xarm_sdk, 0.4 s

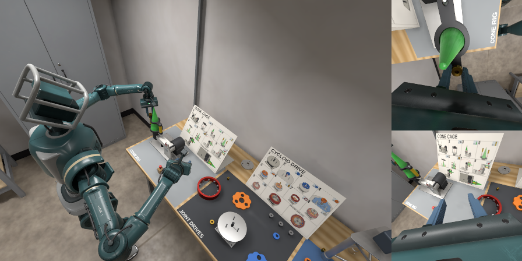R 435 -353 299, 67 46 -58, 56 -83 0, 53. L 551 161 240, -2 1 -100, -93 38 2, 24. Base. Camera 34 -837 1088, 52 53 -67, 75 -66 5
right.set_servo_cartesian([434.6, -352.7, 299.2, 179.9, -54.6, 34.5])
right.set_gripper_position(406)
left.set_servo_cartesian([551.5, 160.9, 239.6, 178.9, 0.4, -112.1])
left.set_gripper_position(186)
base.move(0.0, 0.0, 0.0)

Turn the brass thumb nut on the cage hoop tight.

right.set_servo_cartesian([434.1, -353.0, 299.1, 179.9, -54.7, 34.5])
left.set_servo_cartesian([549.6, 160.9, 240.6, 178.4, -0.6, -143.1])
left.set_gripper_position(301)
